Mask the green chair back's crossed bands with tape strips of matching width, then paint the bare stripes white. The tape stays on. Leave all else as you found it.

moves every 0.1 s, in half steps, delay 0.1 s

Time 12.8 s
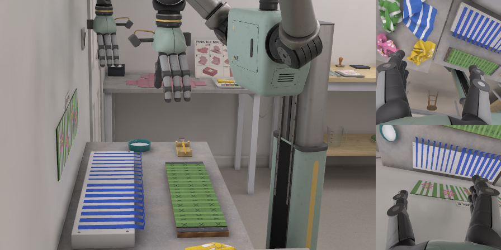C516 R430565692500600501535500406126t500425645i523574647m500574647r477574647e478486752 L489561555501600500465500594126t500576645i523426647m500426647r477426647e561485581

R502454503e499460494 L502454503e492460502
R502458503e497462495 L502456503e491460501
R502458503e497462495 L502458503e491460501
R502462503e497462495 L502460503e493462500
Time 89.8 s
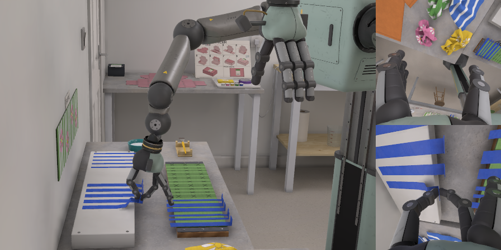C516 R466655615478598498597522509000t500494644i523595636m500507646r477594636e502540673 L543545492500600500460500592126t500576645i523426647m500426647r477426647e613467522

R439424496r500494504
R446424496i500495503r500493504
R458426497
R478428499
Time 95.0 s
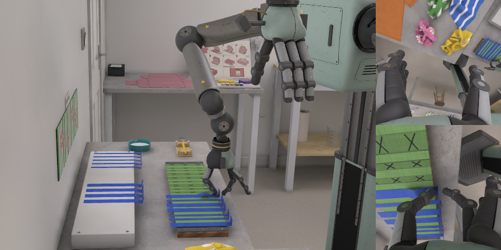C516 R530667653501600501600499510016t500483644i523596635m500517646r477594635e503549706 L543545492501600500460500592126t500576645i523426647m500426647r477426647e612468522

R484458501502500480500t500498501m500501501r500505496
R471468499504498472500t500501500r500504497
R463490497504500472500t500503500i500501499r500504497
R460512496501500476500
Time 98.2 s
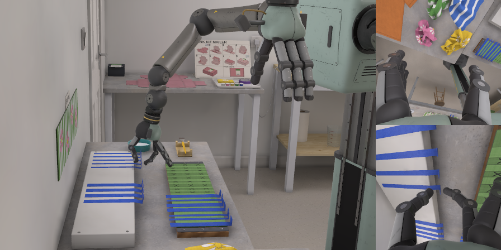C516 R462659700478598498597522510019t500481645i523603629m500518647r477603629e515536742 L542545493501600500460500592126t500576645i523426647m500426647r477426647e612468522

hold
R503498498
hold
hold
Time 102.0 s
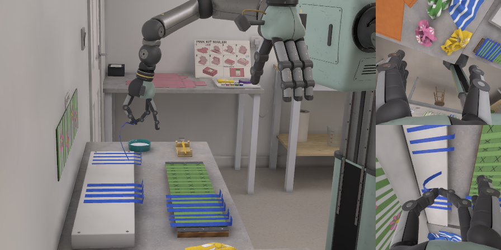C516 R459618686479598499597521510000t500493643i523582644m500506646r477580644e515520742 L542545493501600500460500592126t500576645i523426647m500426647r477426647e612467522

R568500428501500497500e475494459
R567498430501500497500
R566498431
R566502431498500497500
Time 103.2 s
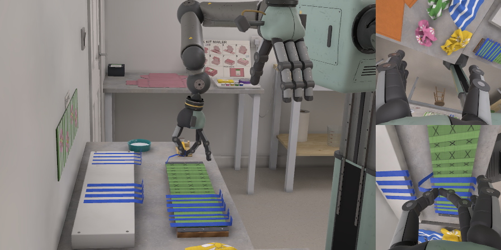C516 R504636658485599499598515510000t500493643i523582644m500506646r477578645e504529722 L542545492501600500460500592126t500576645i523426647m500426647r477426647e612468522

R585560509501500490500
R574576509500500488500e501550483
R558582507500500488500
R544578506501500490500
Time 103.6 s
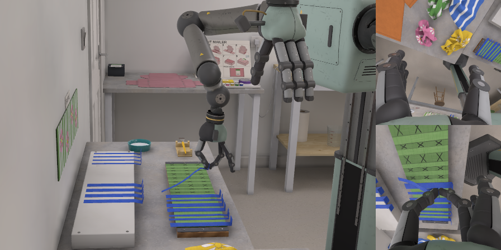C516 R522649660492600500599508509000t500493643i523582644m500506646r477578645e504539719 L542545492501600500460500592126t500576645i523426647m500426647r477426647e612468522

R529568505500500493500
R515552502499500494500
R508538502499500494500
R504518502
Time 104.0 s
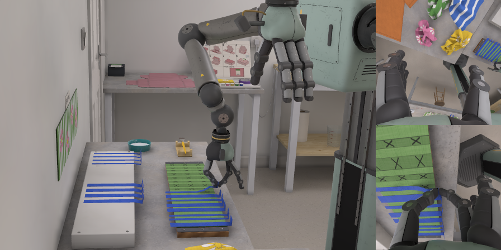C516 R529664661498600500600502510000t500493643i523582644m500506646r477578645e505549717 L542545492501600500461500592126t500576645i523426647m500426647r477426647e612468522

R501504502
hold
hold
hold
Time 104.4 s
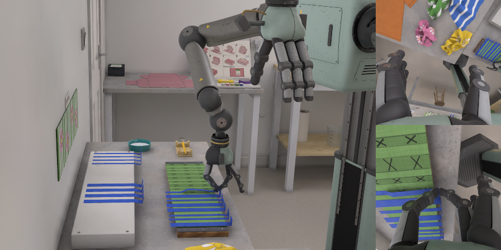C516 R530667661500600500600500510000t500493643i523582644m500506646r477578645e506550717 L542545492501600500461500592126t500576645i523426647m500426647r477426647e612468522

hold
hold
hold
hold
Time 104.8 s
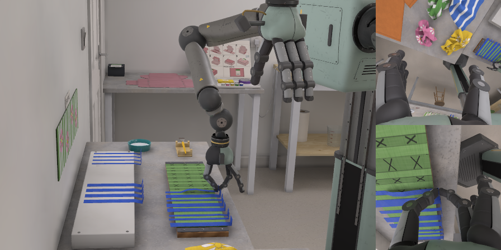C516 R530667661500600500600500510000t500493643i523582644m500506646r477578645e506550717 L542545492501600500461500592126t500576645i523426647m500426647r477426647e612468522

hold
R501500502
hold
hold
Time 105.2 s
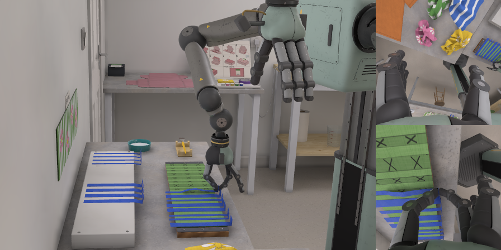C516 R530667661500600500600500510000t500493643i523582644m500506646r477578645e506550717 L542545492501600500461500592126t500576645i523426647m500426647r477426647e612468522

hold
Rt500504498m500491496
R501500502t500501500m500499500
Rt500499500m500501500
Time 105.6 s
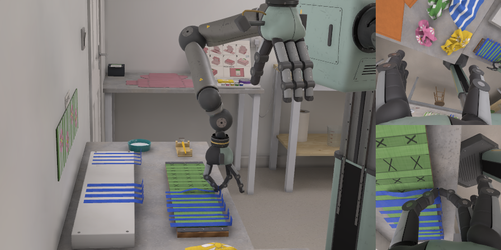C516 R530667661500600500600500510000t500493643i523582644m500507646r477578645e506550717 L542545492501600500461500592126t500576645i523426647m500426647r477426647e612468522

hold
R501500502t500499499m500500499
R501502502t500499500m500501500
R499504503t500495500i500501499m500505500r500502499
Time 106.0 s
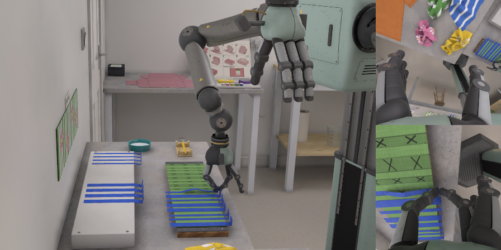C516 R530667661500600500600500510000t500492644i523582644m500509646r477578645e506550717 L542545492501600500461500592126t500576645i523426647m500426647r477426647e612468522

R499504503t500489501i500511493m500509500r500512494
R499504503t500487501i500516490m500507500r500517491
R499500503502500499500t500486502r500514492
R499482503501500494500t500486502i500511492r500512491
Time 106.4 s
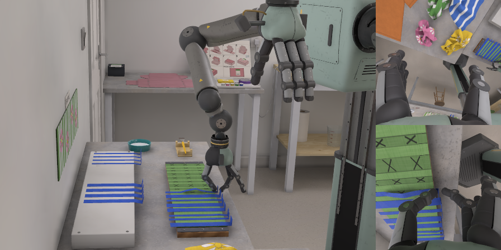C516 R529668661500600500600500510010t500487643i523591639m500515646r477588640e506550717 L543545492501600500461500592126t500576645i523426647m500426647r477426647e612468522

R497464502502498487500t500489502
R484460501502498480500t500499501i500504496r500507494
R470468497502500473500t500504500i500503497e490468492
R462490495504500472500t500506500i500504497
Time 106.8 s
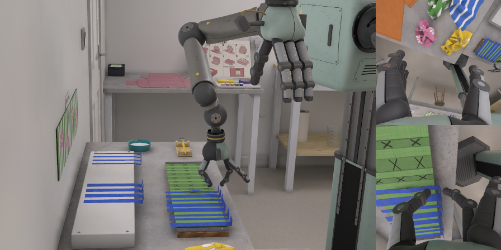C516 R528662661509600501599491510024t500475645i523600632m500517646r477600631e505546719 L542545492501600500461500592126t500576645i523426647m500426647r477426647e612468522

R460514496502500477500
R460530496501500486500
R460534496i500501499
R443522495
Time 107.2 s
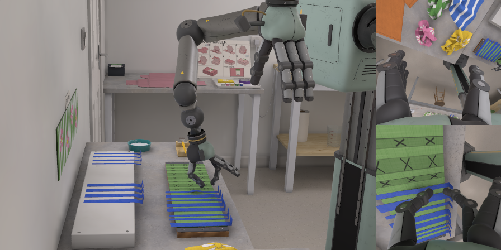C516 R520664660526597503596474510018t500481645i523602629m500517646r477602630e504545714 L542545492501600500461500592126t500576645i523426647m500426647r477426647e612468522

R420508493
R410502492
R410496492t500496502
R416478493499500510500t500495502
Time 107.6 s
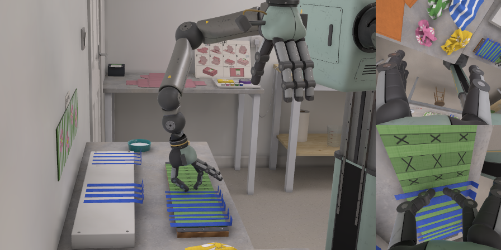C516 R504666659526596503596474510015t500484644i523603629m500517646r477602630e503546708 L543545492500600500460500592126t500576645i523426647m500426647r477426647e613468522

R420458500498500520500
R435456535499500524500t500499500e499458536
R447464570499500524500e508460563
R457476590498500523500e519474580
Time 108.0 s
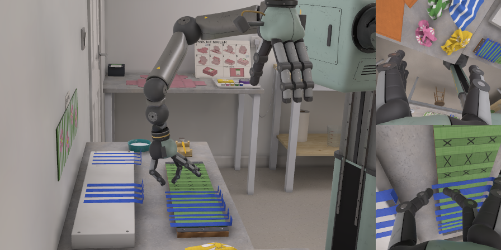C516 R486660660515599502598485510019t500480645i523602629m500517646r477602630e501540710 L542545492501600500461500592126t500576645i523426647m500426647r477426647e613468522

R459484598498500523500e527478582
R460488602496500521500e533484583
R460488600498500520500e540494584
R460488602499502522500e547502584
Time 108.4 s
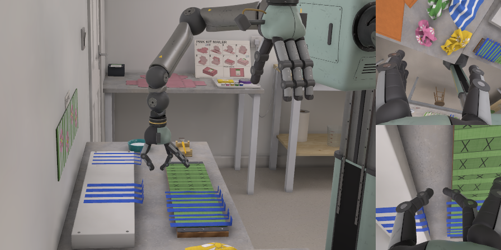C516 R476656681499600500599501510018t500481645i523602629m500517646r477602630e507534728 L542545492500600500461500592126t500576645i523426647m500426647r477426647e613467521

R458486599498502523500e549496576
R462496594498500520500e539494556
R464504579500500519500
R468516548500500512500
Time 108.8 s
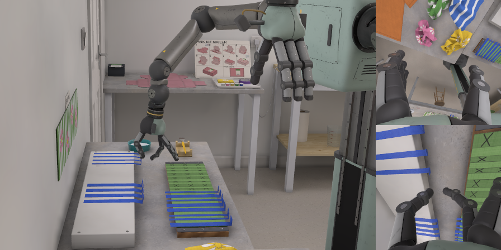C516 R467654702484599499598516510018t500481645i523602629m500517646r477602630e517533745 L542545493501600500461500592126t500576645i523426647m500426647r477426647e612468522

R478526521
R488520503
R497506499
hold
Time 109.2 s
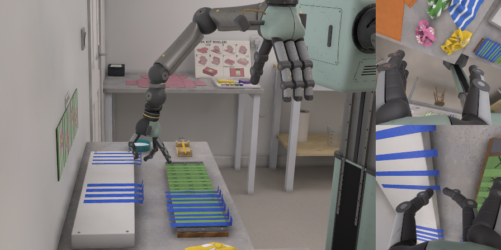C516 R461659709479598499597521510018t500481645i523602629m500517646r477602630e518535746 L542545492501600500460500592126t500576645i523426647m500426647r477426647e612468522

hold
hold
hold
hold
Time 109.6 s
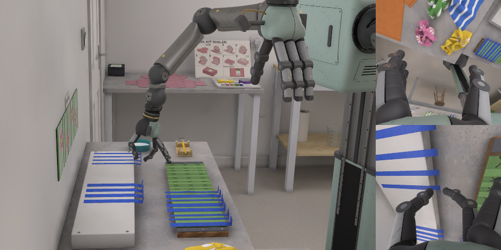C516 R461659709479598499597521510018t500481645i523602629m500517646r477602630e518536746 L542545493501600500461500592126t500576645i523426647m500426647r477426647e612468522

hold
hold
hold
R503496498
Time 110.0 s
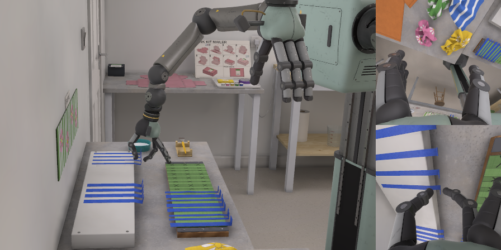C516 R461659709479598499597521510018t500481645i523602629m500517646r477602630e518536746 L542545492501600500461500592126t500576645i523426647m500426647r477426647e612468522

hold
hold
hold
R500508500t500503500m500497500
R500516500t500505500m500496500
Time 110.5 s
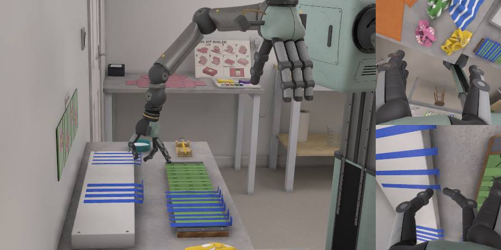C516 R461659709479598499597521510018t500481645i523602629m500517646r477602630e518535746 L542545492501600500460500592126t500576645i523426647m500426647r477426647e612468522

R500512500m500496500
Rt500505500m500495500
Rt500505500m500495500
R504498500t500505500m500495500
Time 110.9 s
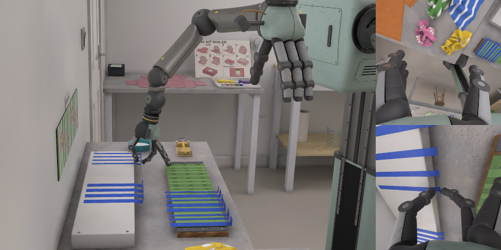C516 R461661709479598499597521510009t500485645i523602629m500512646r477602630e517537744 L542545492501600500460500592126t500576645i523426647m500426647r477426647e612468522

Rt500505500m500499500
Rt500505500m500501500
Rt500503500m500499500
Rt500503499i500499501m500493498r500499501
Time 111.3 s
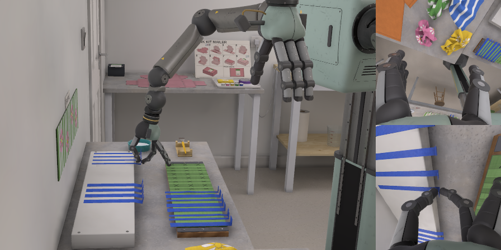C516 R461661709479598499597521510002t500491645i523602629m500510647r477602630e517537744 L542545492501600500461500592126t500576645i523426647m500426647r477426647e612468522

Rt500506496i500495504m500486494r500495504
R500496500t500510494i500494505m500480490r500494505
R490482499t500510495i500494505r500494505
R480464498i500494505r500494505
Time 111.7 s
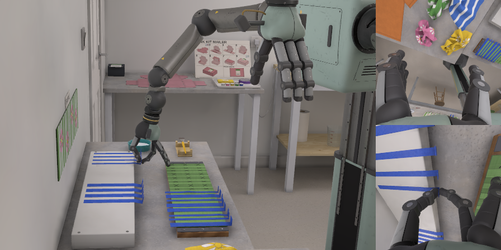C516 R461661709479598499597521510000t500493644i523599632m500507646r477598633e517537744 L542545492501600500461500592126t500576645i523426647m500426647r477426647e612468522

R467450497i500494505r500493505
R457438496i500493505r500493505
R445428494i500494504r500493504
R440426495m500483492r500493504
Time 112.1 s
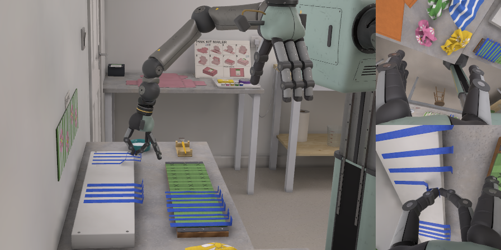C516 R454651708479598499597521510000t500494644i523592638m500507646r477591638e517533744 L542545492501600500460500592126t500576645i523426647m500426647r477426647e612468522

R445426494i500496502r500494503
R457428496i500496502r500494503
R477428498i500496502r500495503e493472493
R500432500i500496502r500495502e503470505
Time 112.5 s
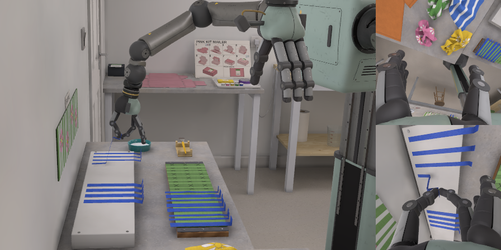C516 R442635707479598499597521510000t500493644i523586642m500507646r477583643e514528741 L542545492501600500461500592126t500576645i523426647m500426647r477426647e612468522

R510432501i500496502e509472511
R517436501e511480514
R533454496i500496502e519484523
R548470487
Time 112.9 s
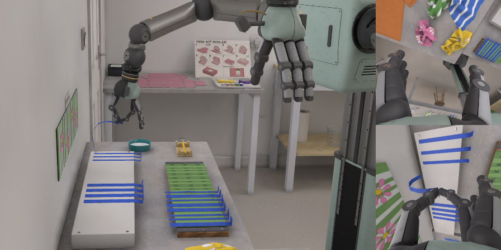C516 R443621707479598499597521509000t500493644i523582644m500507646r477578645e516522744 L542545492501600500460500592126t500576645i523426647m500426647r477426647e612468522

R561488462
R563496438499500498500
R569500425501500497500
R569498422501500497500
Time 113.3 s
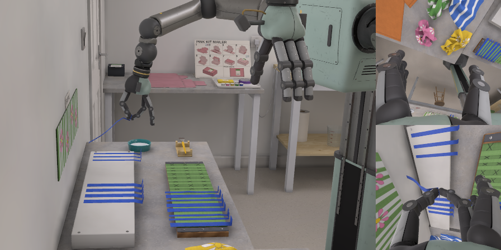C516 R454618699479598499597521509000t500493644i523579645m500507646r477578645e519521748 L542545493501600500460500592126t500576645i523426647m500426647r477426647e612468522

R566498424501500497500
R566498424500500496500e474488465
R567500426
R567500426
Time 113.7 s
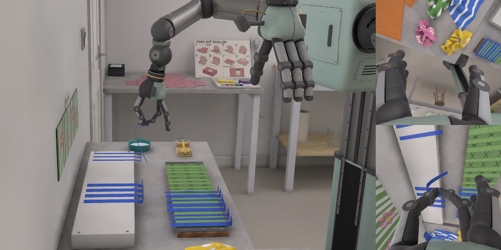C516 R469618682481598499598519509000t500493644i523579645m500507646r477578645e515520743 L542545492501600500460500592126t500576645i523426647m500426647r477426647e612468522

R566506429500500496500
R565516434
R560548456
R554574481
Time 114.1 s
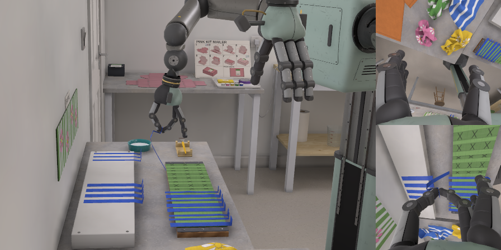C516 R483620666482598499598518509000t500493644i523579645m500507646r477578645e509520733 L542545492501600500461500592126t500576645i523426647m500426647r477426647e612468522

R568572500499498498500e493532488
R586556510500500496500
R597540513500500496500
R603538512500500493500
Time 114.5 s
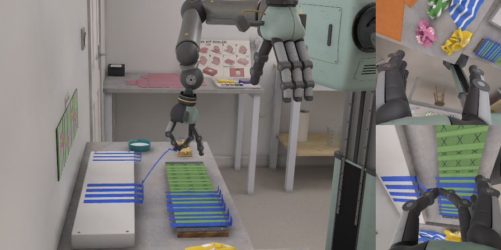C516 R497634665484599499598516510000t500493644i523579645m500507646r477578645e507527730 L542545492501600500461500592126t500576645i523426647m500426647r477426647e613467522

R595546510501500490500
R588560509500500488500
R571572508500500488500e498544485
R558582507501500490500e496548479
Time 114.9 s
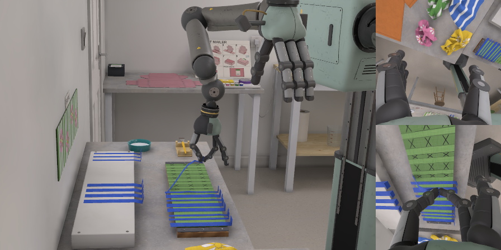C516 R518645667490600500599510510000t500493644i523579645m500507646r477578645e507535729 L543545492501600500460500592126t500576645i523426647m500426647r477426647e612468522

R541578505502500492500e499548479
R528566504500500493500e502540485
R518552503499500494500
R508536502499500494500
